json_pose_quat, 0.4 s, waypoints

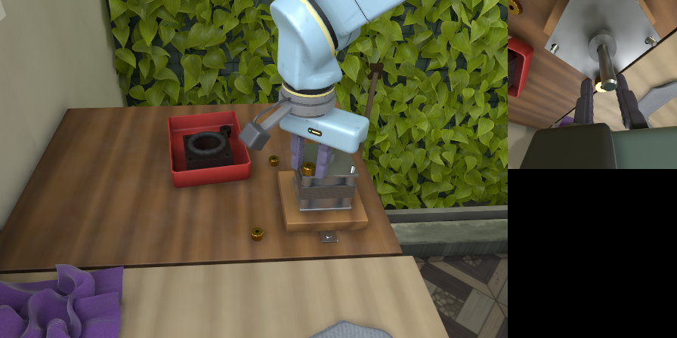R 523 -236 106, 0 0 -100, -80 60 0, 26. Camera 618 214 463, -5 -77 -63, -100 6 1
{"arm": {"position": [0.523, -0.236, 0.106], "rotation": [0.001, -0.449, 0.894, 0.002], "gripper": 0.026}}

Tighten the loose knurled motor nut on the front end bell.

{"arm": {"position": [0.525, -0.225, 0.107], "rotation": [0.003, -0.810, 0.587, 0.003]}}
